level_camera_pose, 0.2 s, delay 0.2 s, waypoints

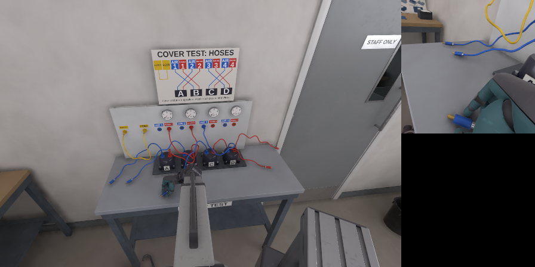R -196 831 615, -35 88 -32, -71 -2 71, 8, tips 15 29 122, 15 66 123, 6 36 87, -8 31 78, -18 32 71. Base. Head -64 35. Camera 1696, 0 58 82, 100 0 0
R451708404465588468429498571008t500500500i500500500m500500500r500500500l500500500 B500500500 E500500

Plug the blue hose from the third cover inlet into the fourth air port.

R451708404460584463429497570008t499500500r499499500l500501501 E501500
